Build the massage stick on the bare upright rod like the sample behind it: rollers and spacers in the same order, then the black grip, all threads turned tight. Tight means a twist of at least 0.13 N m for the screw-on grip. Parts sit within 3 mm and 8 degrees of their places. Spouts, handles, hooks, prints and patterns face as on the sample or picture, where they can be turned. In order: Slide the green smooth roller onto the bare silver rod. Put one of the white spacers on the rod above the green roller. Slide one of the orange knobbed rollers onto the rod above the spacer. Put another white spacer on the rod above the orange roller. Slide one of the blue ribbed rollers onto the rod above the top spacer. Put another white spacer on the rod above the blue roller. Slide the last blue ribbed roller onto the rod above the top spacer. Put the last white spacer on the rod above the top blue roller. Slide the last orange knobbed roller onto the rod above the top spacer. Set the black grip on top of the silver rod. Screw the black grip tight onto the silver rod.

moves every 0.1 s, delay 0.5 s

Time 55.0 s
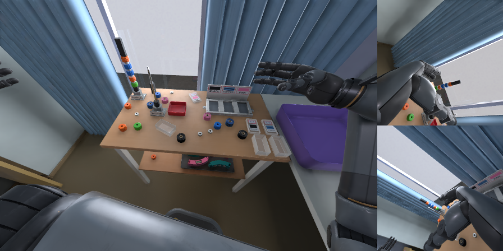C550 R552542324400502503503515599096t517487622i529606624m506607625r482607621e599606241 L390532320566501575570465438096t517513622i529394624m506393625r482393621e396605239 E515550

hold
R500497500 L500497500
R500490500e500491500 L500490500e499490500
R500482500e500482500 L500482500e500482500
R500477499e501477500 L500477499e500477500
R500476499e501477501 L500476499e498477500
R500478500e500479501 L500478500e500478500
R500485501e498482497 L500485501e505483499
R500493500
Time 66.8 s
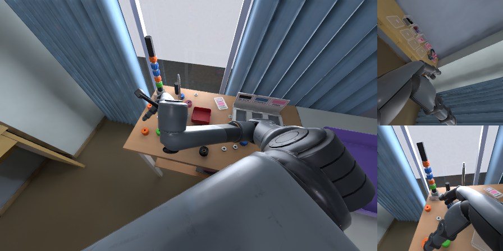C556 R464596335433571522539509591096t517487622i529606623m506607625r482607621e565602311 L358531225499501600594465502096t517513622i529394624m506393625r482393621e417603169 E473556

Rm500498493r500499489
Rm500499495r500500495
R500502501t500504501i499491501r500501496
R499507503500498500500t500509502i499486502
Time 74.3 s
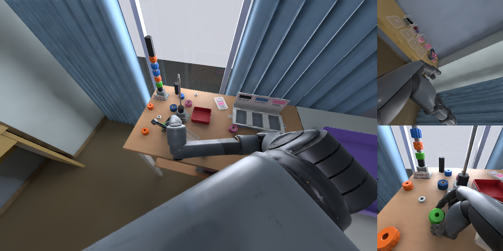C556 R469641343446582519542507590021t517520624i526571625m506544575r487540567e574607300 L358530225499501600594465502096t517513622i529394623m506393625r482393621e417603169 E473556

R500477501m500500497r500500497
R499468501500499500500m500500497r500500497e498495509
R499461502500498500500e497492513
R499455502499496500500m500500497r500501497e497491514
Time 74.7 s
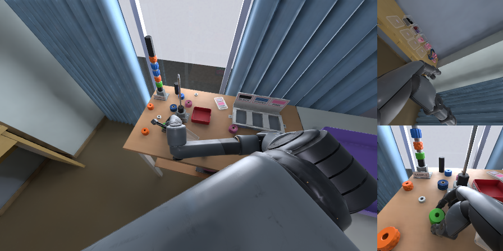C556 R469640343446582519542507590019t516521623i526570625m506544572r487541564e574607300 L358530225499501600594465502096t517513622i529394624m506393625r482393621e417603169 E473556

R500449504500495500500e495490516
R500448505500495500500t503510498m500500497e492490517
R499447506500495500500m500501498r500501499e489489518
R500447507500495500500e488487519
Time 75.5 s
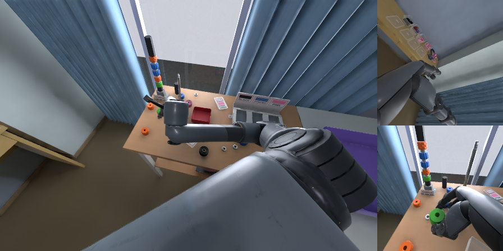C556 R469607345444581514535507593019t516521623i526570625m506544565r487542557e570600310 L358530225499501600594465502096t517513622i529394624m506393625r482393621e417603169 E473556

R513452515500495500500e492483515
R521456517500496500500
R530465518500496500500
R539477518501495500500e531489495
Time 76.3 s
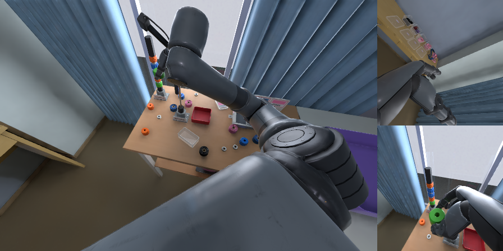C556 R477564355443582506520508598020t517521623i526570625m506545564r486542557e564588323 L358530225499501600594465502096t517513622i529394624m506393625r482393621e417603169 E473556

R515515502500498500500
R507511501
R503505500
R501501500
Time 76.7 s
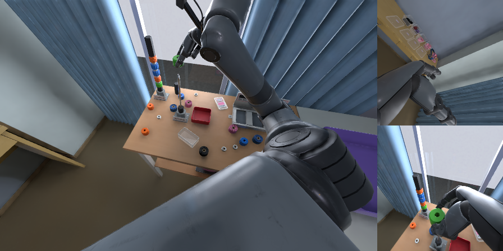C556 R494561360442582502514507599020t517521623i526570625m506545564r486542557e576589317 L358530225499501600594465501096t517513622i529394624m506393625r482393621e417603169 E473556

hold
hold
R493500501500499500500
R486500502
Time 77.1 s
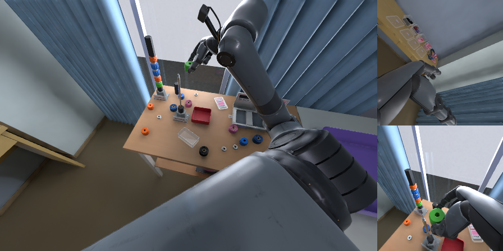C556 R502567361442582500510507599020t517521623i526570625m506545564r486542557e582594308 L358530225499501600594465502096t517513622i529394623m506393625r482393621e417603169 E473556

R480501502
R477502502
R481503502
R486504501
R493506501
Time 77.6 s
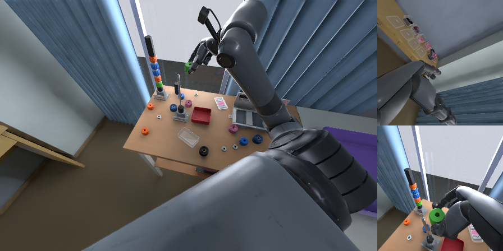C556 R502567361442582500510507599020t517521623i526570625m506545564r486542557e581594308 L358530225499501600594465502096t517513622i529394623m506393625r482393621e417603169 E473556

R497507500
R499507500
R500507500
R501509500
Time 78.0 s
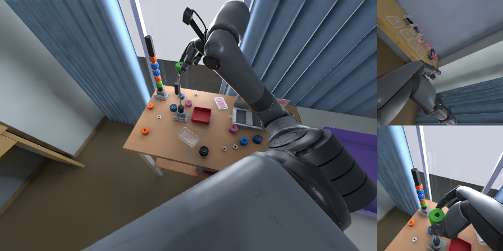C556 R492568362442582500510507599020t517521623i526570625m506545564r486542557e577592313 L358530225499501600594465502096t517513622i529394623m506393625r482393621e417603169 E473556

R500512500
R500515500
R500520500
R500531500
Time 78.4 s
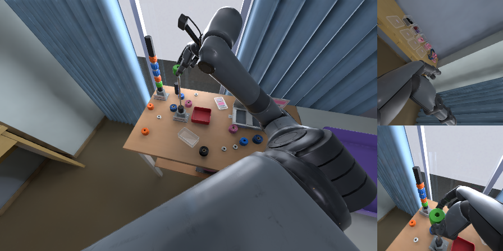C556 R491571363442582500510507599020t517521623i526570625m506545564r486542557e577593312 L358530225499501600594465502096t517513622i529394623m506393625r482393621e417603169 E473556

R501541500
R501545500e513511474
R500546500
R500546500
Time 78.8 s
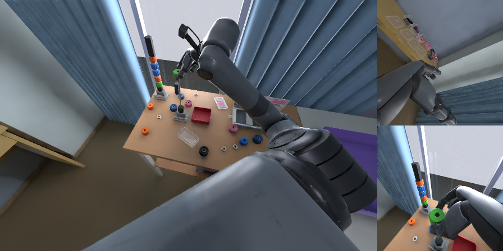C556 R491577363442582500510507599020t517521623i526570625m506545564r486542557e580596308 L358530225499501600594465502096t517513622i529394623m506393625r482393621e417603169 E473556

R500545499
R500539499
R500531500
R500523500
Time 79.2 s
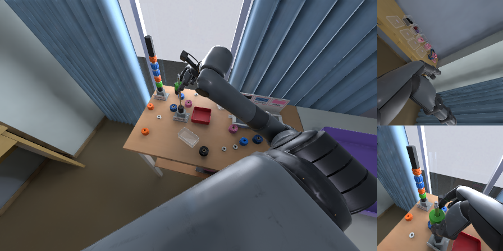C556 R491592363442582500510507599020t517521623i526570625m506545564r486542557e583600300 L358530225499501600594465502096t517513622i529394623m506393625r482393621e417603169 E473556

R500515500
R500509500
R500504500
hold
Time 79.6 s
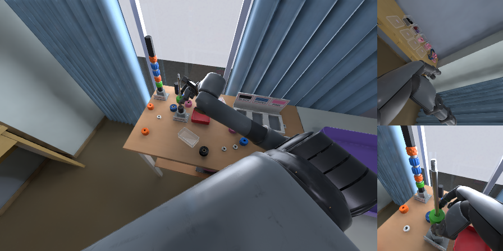C556 R491613363442582500510507599020t517521623i526570625m506545564r486542557e586605288 L358530225499501600594465502096t517513622i529394623m506393625r482393621e417603169 E473556

hold
hold
Rt501505500i500494499
Rt501500500i500499500
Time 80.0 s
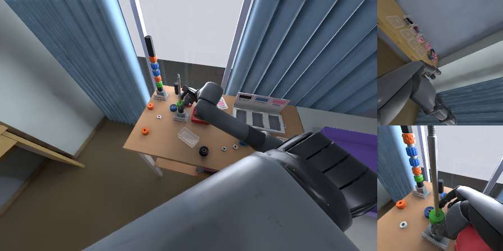C556 R491619363442582500510507599020t517521623i526570625m506545564r486542557e586606286 L358530225499501600594465502096t517513622i529394623m506393625r482393621e417603169 E473556

Rt500499500i500501500
Rt500499500i500502500
Rt500498500i500502500
Rt500498500i500503500
Rt500496500i501505500m500499504r500499504
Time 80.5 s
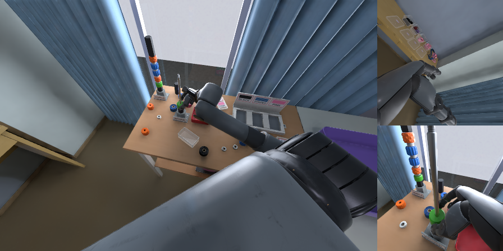C556 R491619363442582500510507599021t517520624i526570625m506545564r486542557e586606286 L358530225499501600594465502096t517513622i529394623m506393625r482393621e417603169 E473556

Rt500497500m500499507r500499505
Rm500499507r500499505
Ri500501500m500500506r500499505
Rm500500504r500499505
R500499500
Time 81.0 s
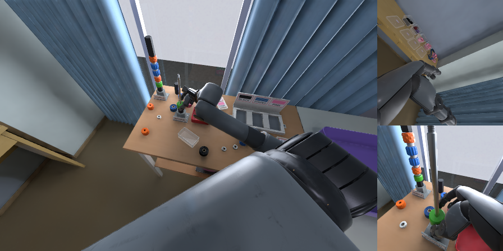C556 R491619363442582500510507599025t517517623i526574625m506545564r487542557e586606286 L358530225499501600594465502096t517513622i529394624m506393625r482393621e417603169 E473556

R501499500
R503498500m500500501
R508497501e507495499
R513496501e511493497
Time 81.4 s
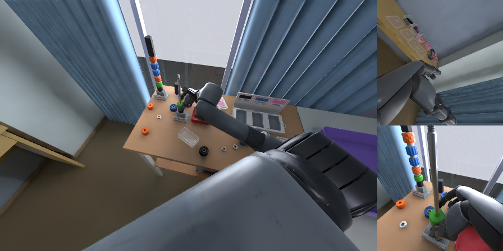C556 R491619363442582500510507599029t517515623i526577625m506543573r487540565e586606286 L358530225499501600594465502096t517513622i529394623m506393625r482393621e417603169 E473556

R519495502500501500500
R526496505500502501500
R528504514500506502500
R525516526500512503500
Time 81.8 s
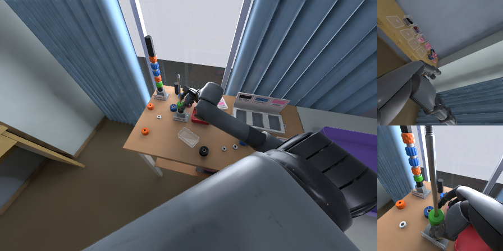C556 R492618363442582500510507599029t517515623i526577625m506543575r487540566e587605286 L358530225499501600594465502096t517513622i529394624m506393625r482393621e417603169 E473556

R522523535499515504500
R522523538499516504500
R525519538500517504500e487509500
R528514537501517505500e489507502
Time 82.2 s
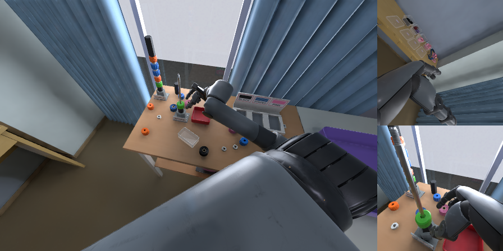C556 R503618366441581503514507599029t517515623i526577625m506543575r487540566e592603282 L358530225499501600594465502096t517513622i529394624m506393625r482393621e417603169 E473556

R528510534500516504500
R525507530500514503500
R516505525500511503500
R506506517500508502500
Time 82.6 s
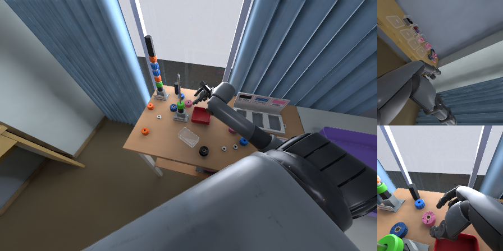C556 R513627382438577516536510593029t517515623i526577625m506543575r487540566e587608280 L358530225499501600594465502096t517513622i529394623m506393625r482393621e417603169 E473556

R500505510501505501500
hold
hold
hold
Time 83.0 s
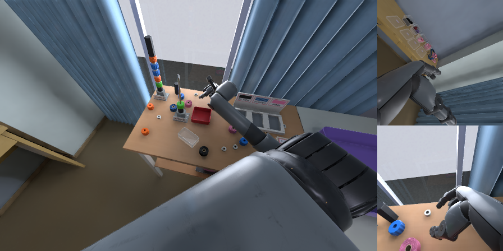C556 R523630396438573528554513583029t517515623i526577625m506543575r487540566e582610283 L358530225499501600594465502096t517513622i529394623m506393625r482393621e417603169 E473556

hold
R494504505t500505500i499495500
R489507510
R486511513t500505500
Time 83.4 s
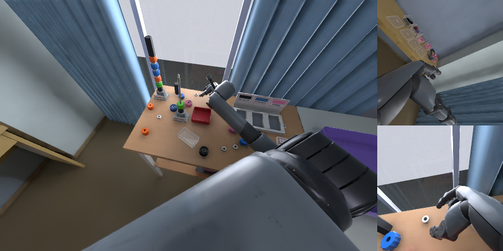C556 R524632398439573532557513581029t517515623i526577625m506543575r487540566e580611284 L358530225499501600594465502096t517513622i529394624m506393625r482393621e417603169 E473556

R485514512i500496499
R487514510t500501500i500499500
R490513508t500502500i500497500
R492511506t500501500i500501500e494500506
R495509504i500501500
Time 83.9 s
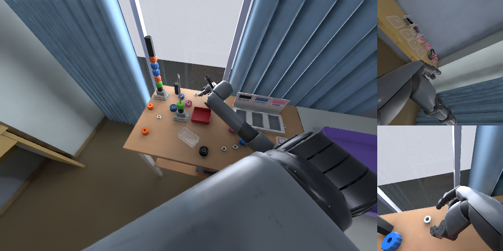C556 R520634401439573532557513581023t517519624i526573625m506543575r487540566e576612287 L358530225499501600594465502096t517513622i529394624m506393625r482393621e417603169 E473556

R497506502
R499504500
R500502500
hold
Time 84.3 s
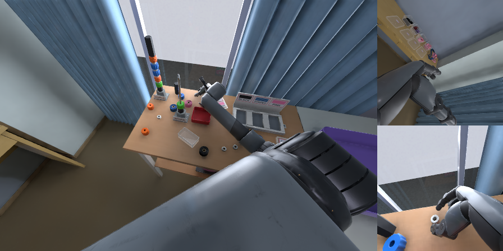C556 R516639405439573531557513581020t517521624i526571625m506543575r487540566e572613290 L358530225499501600594465502096t517513622i529394623m506393625r482393621e417603169 E473556

hold
Rt500503500i500498500
Rt500505500i500495500
hold
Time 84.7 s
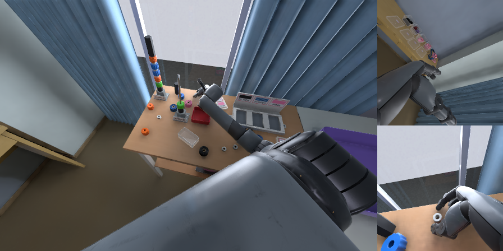C556 R514642406439573532557513581019t517521624i526571625m506543575r487540566e571613291 L358530225499501600594465502096t517513622i529394623m506393625r482393621e417603169 E473556

Rt500504500i500495500
Rt500504500i500495500
Rt500504500i500495500
Rt499504500i499495500
Rt500501500i500499500
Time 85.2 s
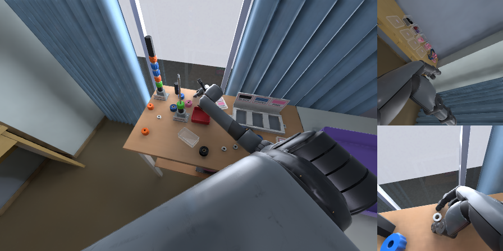C556 R514642406439573532557513581014t517525624i525567625m506543575r487540566e570613291 L358530225499501600594465502096t517513622i529394623m506393625r482393621e417603169 E473556

Rt500505498i500496498m500500499r500500499
Rt500507498i499494498m500500497r500500497
R500500500t500508498i499493498
R500496500t500505499i500496499m500500497r500500497
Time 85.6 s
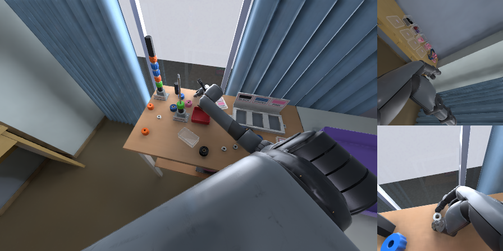C556 R514642406439573532557513581009t517528624i525563625m506543575r487540566e570613291 L358530225499501600594465502096t517513622i529394623m506393625r482393621e417603169 E473556

R500490499m500500497r500500497
R499481498t501504499m500500497r500501498
R498473497500498500500
R497465494500493500500
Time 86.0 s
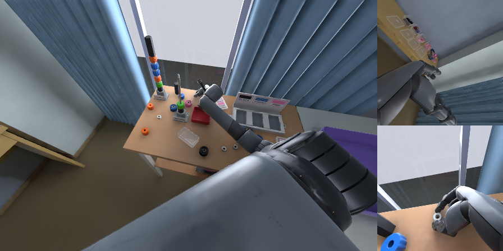C556 R514642406439573532557513581007t517529623i525562625m506543572r487540564e570613291 L358530225499501600594465502096t517513622i529394623m506393625r482393621e417603169 E473556

R496460489500490500500
R493455484499488500500e521485507
R491454480499486500500
R491454477500485500500
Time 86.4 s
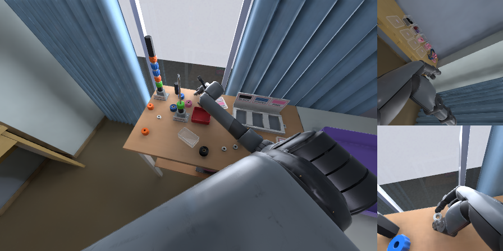C556 R513635405439573531556513582007t516529623i525562625m506543569r487541561e572612292 L358530225499501600594465502096t517513622i529394623m506393625r482393621e417603169 E473556

R491456474500486500500
R491456473500486500500t502505499i500495499r500500499
R491457472500485500500t502506499i499494498m500501499
R491457470500485500500m500501498r500501498
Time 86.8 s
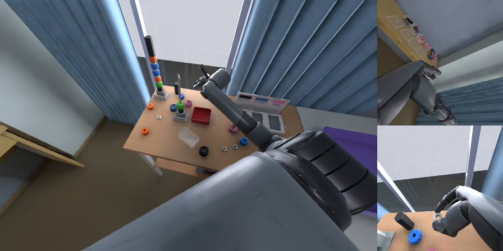C556 R510616399434573520541513590007t516529623i525562625m506543569r487541561e580606295 L358530225499501600594465502096t517513622i529394624m506393625r482393621e417603169 E473556

R492458469499486500500t501507499
R494458469499486500500m500500498r500501498
R495458470500486500500e507485510
R495464474500487500500t502507498
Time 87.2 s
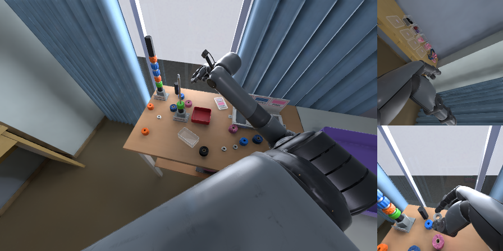C556 R507599388432573508524512596008t517529623i525562625m506544569r487541561e584602296 L358530225499501600594465502096t517513622i529394623m506393625r482393621e417603169 E473556

R494470478500489500500
R492480485499492501500
R491488491499495501500t502504499i500495499
R494495496500497500500i499496499m500500501r500499501
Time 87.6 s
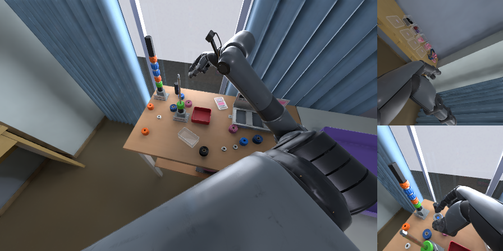C556 R503581374432573493503513599008t517529624i525562625m506544566r487542559e588597299 L358530225499501600594465502096t517513622i529394623m506393625r482393621e417603169 E473556

R498498499500499500500m500500502r500499502
Rt501504499
Rt500504499
hold
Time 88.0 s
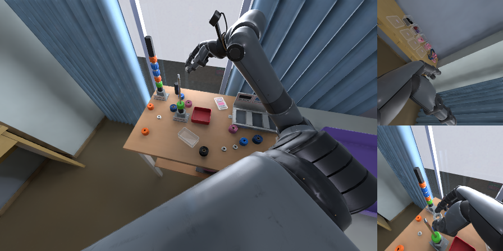C556 R500570364434573483488513598008t517529623i525562625m506544566r487542558e588592304 L358531225499501600594465502096t517513622i529394623m506393625r482393621e417603169 E473556

hold
R495500499
R490500498
R486500498
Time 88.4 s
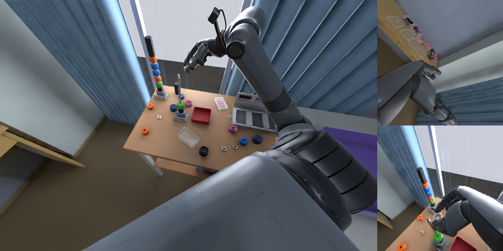C556 R499569364434573482487513598008t518528623i525562625m506544568r487541560e588592305 L358531225499501600594465502096t517513622i529394624m506393625r482393621e417603169 E473556

R484501498
R486503498
R490504498
R495505499
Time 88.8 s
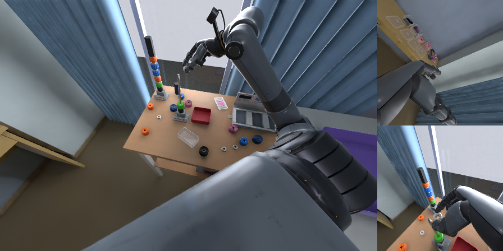C556 R497569364434573482487513598008t517529623i525562625m506544568r487541560e587591306 L358530225499501600594465502096t517513622i529394623m506393625r482393621e417603169 E473556

R498506500
R499508500
R500508500
R500509500
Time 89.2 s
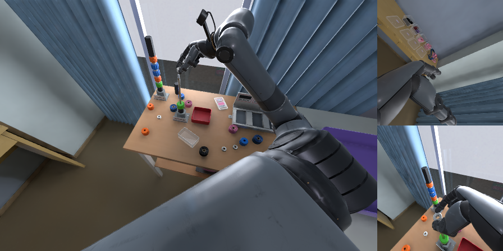C556 R492570363434573482488513598008t517529623i525562625m506544568r487541560e586591308 L358531225499501600594465502096t517513622i529394624m506393625r482393621e417603169 E473556

R500511500
R500516500
R501522500
R501535500
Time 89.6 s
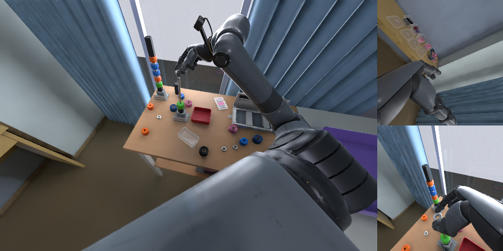C556 R491573363434573482487513598008t517529623i525562625m506544568r487541560e586592307 L358531225499501600594465502096t517513622i529394623m506393625r482393621e417603169 E473556

R500546500
R500551500
R500550500
R500544500
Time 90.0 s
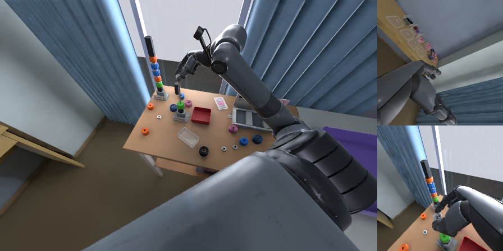C556 R491580363434573482487513598008t517529623i525562625m506544568r487541560e587595303 L358531225499501600594465502096t517513622i529394623m506393625r482393621e417603169 E473556

R500535499
R500524500
R500516500
R501509500
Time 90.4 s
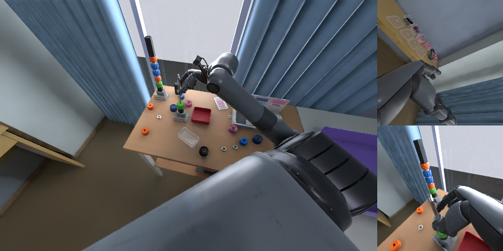C556 R491602363434573482487513598008t517529623i525562625m506544568r487541560e588601292 L358531225499501600594465502096t517513622i529394623m506393625r482393621e417603169 E473556

R500505500
hold
R500500500
hold
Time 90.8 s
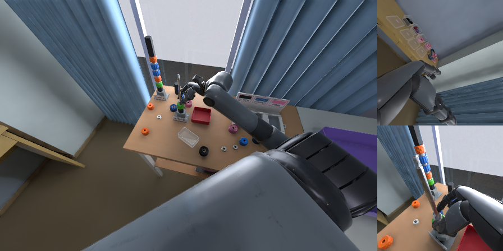C556 R491613363434573482488513598008t517529623i525562625m506544568r487541560e588604287 L358531225499501600594465502096t517513622i529394623m506393625r482393621e417603169 E473556

hold
hold
Lm500507500r500502500
Lm500533495r502520501
